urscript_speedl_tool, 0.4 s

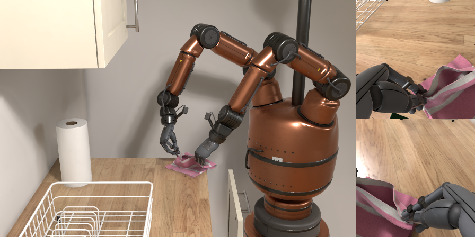R -13 726 1683, 54 83 -16, -68 31 -67, 0, tips 12 40 104, 20 40 105, 3 42 106, -11 38 102. L 71 722 1594, -14 83 54, 68 -31 66, 0, tips 12 -39 104, 20 -45 106, 3 -35 103, -11 -39 102. Camera 1694, 0 33 94, 100 1 0

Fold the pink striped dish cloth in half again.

speedl(in_tool([0.005, -0.049, -0.023, -0.10, 0.04, -0.02]), a=5) # right
rq_move(255) # right
set_thumb([0.000, 0.000, 0.000]) # right
set_index([0.000, 0.000, 0.000]) # right
set_middle([0.000, 0.000, 0.000]) # right
set_ring([0.000, 0.000, 0.000]) # right
speedl(in_tool([0.014, 0.047, -0.013, 0.07, 0.02, 0.07]), a=5) # left
rq_move(255) # left
set_thumb([0.000, 0.000, 0.000]) # left
set_index([0.000, 0.000, 0.000]) # left
set_middle([0.000, 0.000, 0.000]) # left
set_ring([0.000, 0.000, 0.000]) # left
